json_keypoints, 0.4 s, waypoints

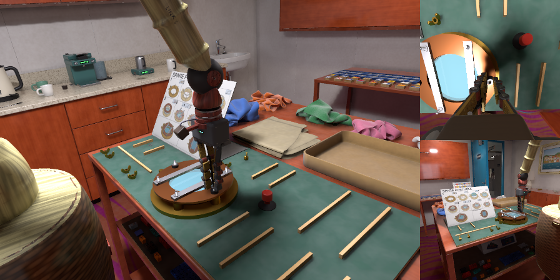R 485 -62 87, 0 0 -100, 2 -100 0, 14. Base. Camera 109 -586 487, 53 75 -40, 79 -61 -8
{"arm": {"points": [485.6, -61.8, 207.0, 485.2, -45.3, 86.9, 485.8, -79.5, 87.1]}, "base": [0.0, 0.0, 0.000]}

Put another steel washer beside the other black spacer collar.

{"arm": {"points": [485.2, -62.2, 203.6, 485.0, -47.3, 83.5, 485.4, -78.3, 83.7]}}
